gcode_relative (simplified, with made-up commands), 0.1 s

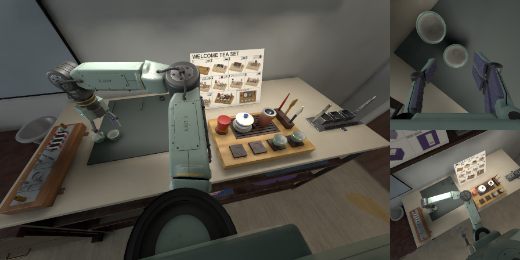R 680 295 82, -1 0 -100, 77 -64 -1, 66. Base. Head -11 50. Camera 232 -14 529, 63 -12 -77, -19 -98 0

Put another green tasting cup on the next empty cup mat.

G91 G1 X0.3 Y0.0 Z-0.6
